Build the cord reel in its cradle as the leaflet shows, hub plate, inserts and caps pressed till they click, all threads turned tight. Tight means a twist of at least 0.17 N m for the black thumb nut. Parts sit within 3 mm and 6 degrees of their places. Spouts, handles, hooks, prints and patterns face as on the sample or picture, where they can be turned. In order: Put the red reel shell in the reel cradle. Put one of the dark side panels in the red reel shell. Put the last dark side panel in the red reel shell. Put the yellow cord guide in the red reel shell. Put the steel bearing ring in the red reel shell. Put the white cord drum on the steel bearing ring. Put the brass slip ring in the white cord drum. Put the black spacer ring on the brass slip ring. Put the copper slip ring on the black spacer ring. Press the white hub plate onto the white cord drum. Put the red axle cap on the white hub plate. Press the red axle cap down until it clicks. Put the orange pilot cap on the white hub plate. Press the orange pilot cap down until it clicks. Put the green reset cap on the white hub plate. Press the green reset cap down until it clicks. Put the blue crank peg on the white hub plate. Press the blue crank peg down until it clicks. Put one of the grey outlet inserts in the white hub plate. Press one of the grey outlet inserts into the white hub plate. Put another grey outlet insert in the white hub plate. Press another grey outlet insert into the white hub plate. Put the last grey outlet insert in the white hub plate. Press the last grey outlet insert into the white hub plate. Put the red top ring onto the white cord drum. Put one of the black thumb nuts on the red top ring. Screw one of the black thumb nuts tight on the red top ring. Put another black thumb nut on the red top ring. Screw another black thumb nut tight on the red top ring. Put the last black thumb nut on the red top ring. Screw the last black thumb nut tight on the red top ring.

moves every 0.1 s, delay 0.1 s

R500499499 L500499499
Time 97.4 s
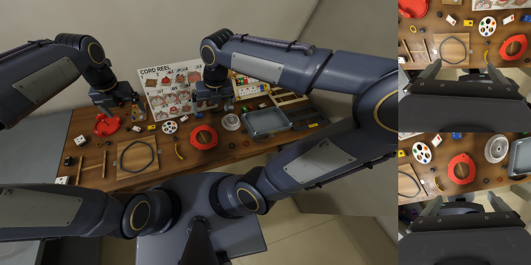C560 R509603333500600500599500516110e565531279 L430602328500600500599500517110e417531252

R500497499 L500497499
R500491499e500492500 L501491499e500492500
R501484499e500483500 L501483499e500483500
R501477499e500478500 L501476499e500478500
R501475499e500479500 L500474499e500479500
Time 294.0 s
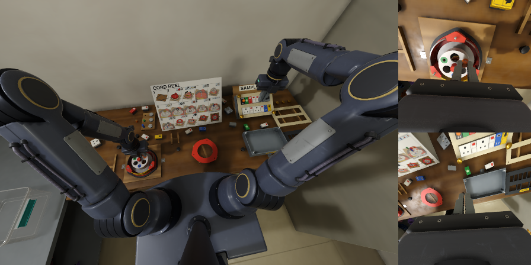C560 R573620363500600500600500499003e574536289 L420676313500600500599500517012e417543288

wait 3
L501500498
L502500497
L501501497
L500502498
L500502499
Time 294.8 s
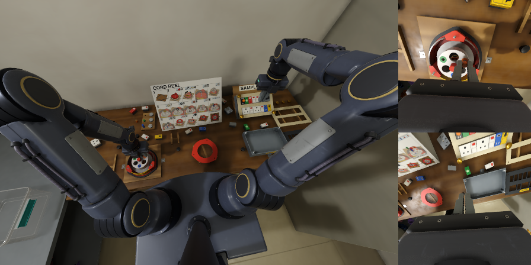C560 R573620363500600500600500499003e574536289 L421677313500600500599500517012e418544289

L500502500
hold
L500502499
L500502499
L500503499
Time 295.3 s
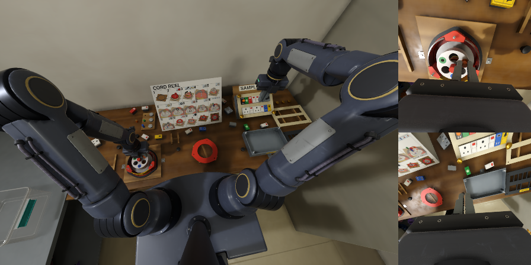C560 R573620363500600500600500499003e574536289 L421678313500600500599500517012e418544290

L500503499
L500504499
L500503499
L500502499
hold
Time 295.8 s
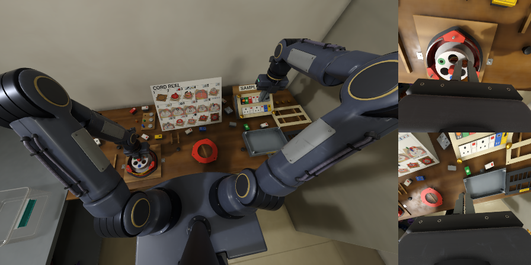C560 R573620363500600500600500499003e574536289 L421680313500600500599500517012e418546292

hold
L499501499500500500510
L499501499500500500509
hold
hold
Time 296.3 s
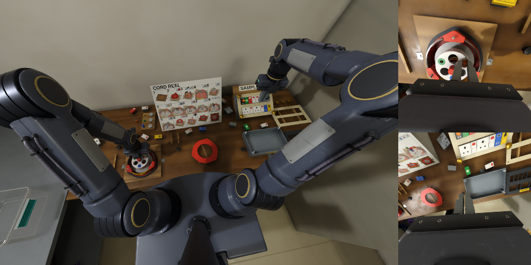C560 R573620363500600500600500499003e574536289 L421680313500600500599500517012e418546292

hold
hold
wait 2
L500496499
L500492499
L500490499
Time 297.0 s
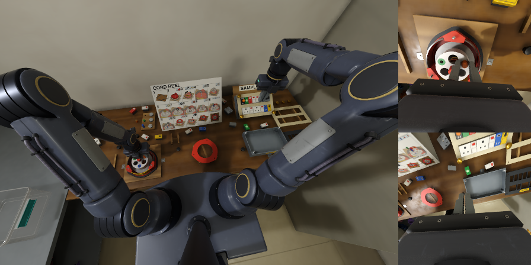C560 R573620363500600500600500499003e574536289 L421680313500600500599500517021e418546292

L500491499
L500495499
L500498499
hold
L500500499500500500485
hold
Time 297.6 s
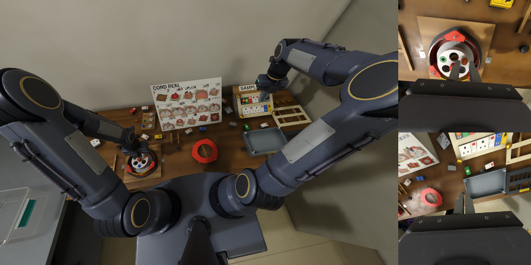C560 R573620363500600500600500499003e574536289 L421677313500600500599500517021e418543289

hold
L500499499
hold
L500502498
L500506498
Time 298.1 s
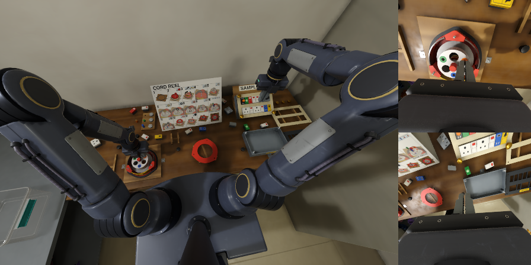C560 R573620363500600500600500499003e574536289 L421677313500600500599500517002e418543289

L500507499
L500507499
L499510498
L499512498
L499514498
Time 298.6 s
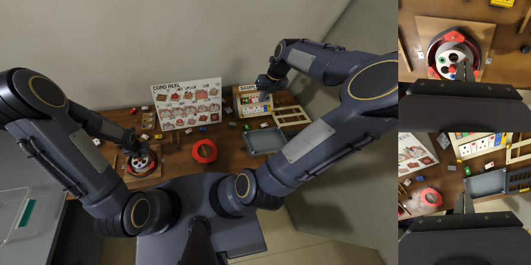C560 R573620363500600500600500499003e573536289 L421679313500600501599500517002e418545291

L499515498
hold
hold
hold
L499509498
L499502498
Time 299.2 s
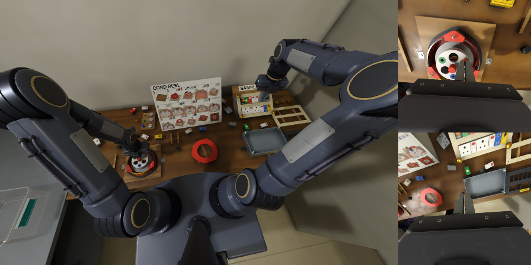C560 R573620364500600500600500499003e573537290 L421678314499600501599500517002e418545292

L498489500
L498477504
L496477514
L493486526
L489496538
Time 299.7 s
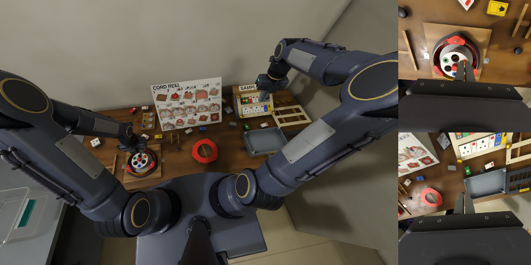C560 R573620363500600500600500499003e574536289 L420671318500600500599500517002e417541285

L487502546500500500526
L486505548
L486505548
L486505548e491524524
L486505549
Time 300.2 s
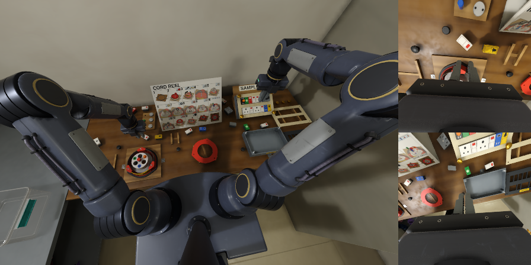C560 R573620363500600500600500499003e574536289 L413672343500600499599500517023e414549295

L486505550
L487504549
L486504549
L486505548
L488509541
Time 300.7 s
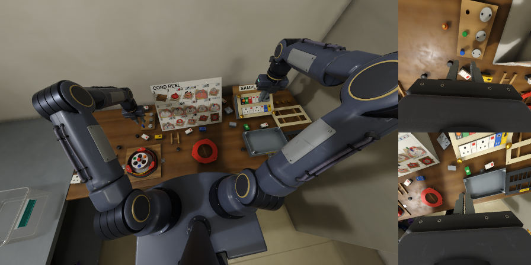C560 R573620363500600500600500499003e574536288 L405675370500600499599500517028e411565308

L491512531
L494514518
L497515508
L499512502
L500507499
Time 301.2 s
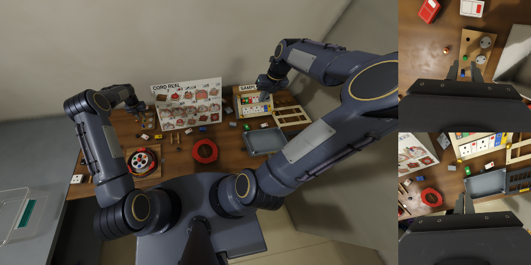C560 R573620363500600500600500499003e574536288 L402683382500600499599500517028e412580317

L500502499
hold
L500500499
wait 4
L500503499
L501507499
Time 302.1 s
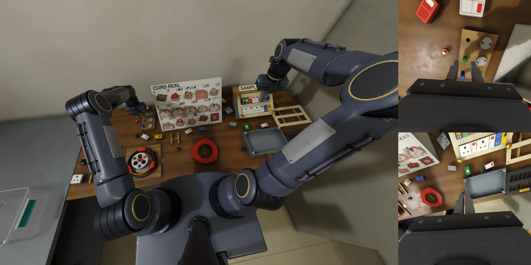C560 R573620363500600500600500499003e574536288 L402684382500600500599500517028e412582317

L501512499
L500515500
L500513500
L500508499
L500503499
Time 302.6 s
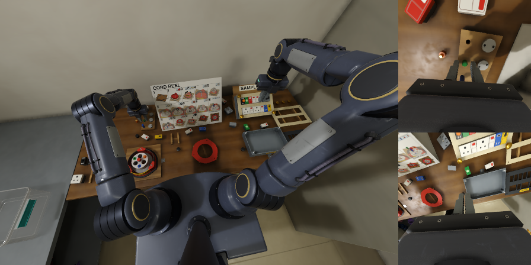C560 R573620363500600500600500499003e574536288 L402691382500600500599500517028e412586319

hold
hold
L500499499500500500479
hold
hold
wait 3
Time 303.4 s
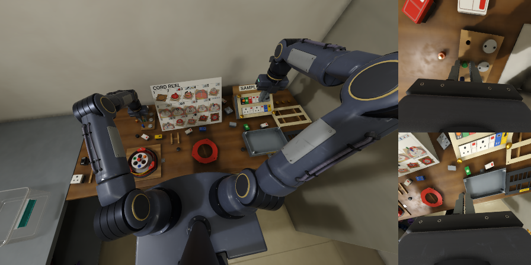C560 R573620363500600500600500499003e574536288 L402691382500600500599500517015e412587319

hold
hold
L500494499500500500495
L500486499
L500474498
L500465495
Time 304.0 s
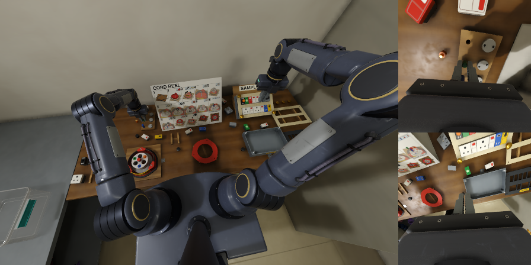C560 R573620363500600500600500499003e574536288 L402689382500600500599500517012e412585319

L501464485
L502467474
L503479462
L503489453
L503493448
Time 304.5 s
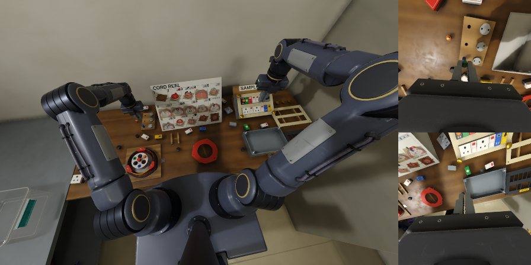C560 R573620363500600500600500499003e574536288 L403673372500600500599500517012e411567309

L503495448
L503496447
L503496447
L503496448
L504495447
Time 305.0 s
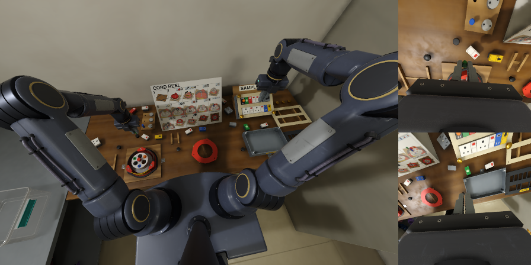C560 R573620363500600500600500499003e574536289 L405670344500600500599500517012e410551293

L503495446
L503496449
L503500456
L503504465
L501511477
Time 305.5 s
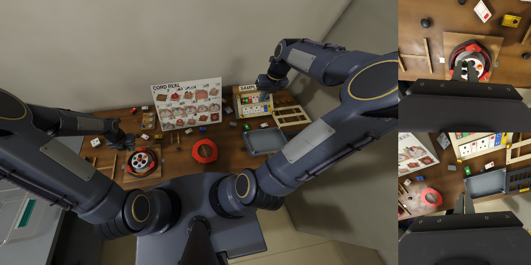C560 R573620363500600500600500499003e574536289 L407668317500600500599500517012e410541278

L500515488
L500513495
L500509498
L500505500
L500503500
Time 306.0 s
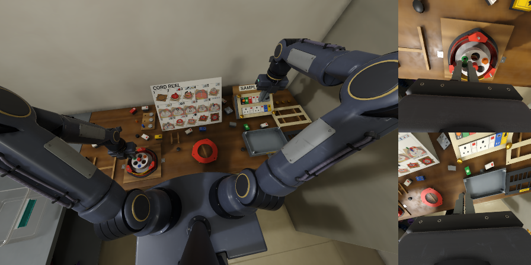C560 R573620363500600500600500499003e574536289 L407675310500600500599500517012e409543281

L500502499
L500502499
hold
hold
hold
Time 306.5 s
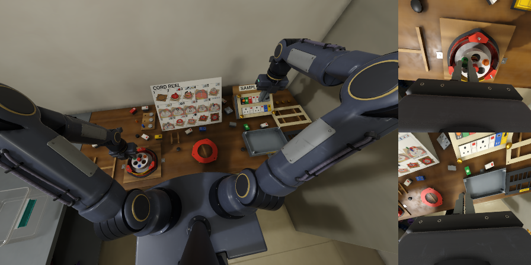C560 R573620363500600500600500499003e574536289 L407676310500600500599500517012e409544283

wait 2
L500500499
L500502499
L500503499
hold
L500501499
L500502499
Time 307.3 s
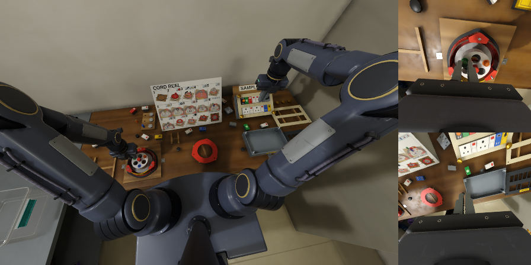C560 R573620363500600500600500499003e574536289 L407677310500600500599500517012e409545284

L500503499
L500503499
L500503499
L500504499
L500503499
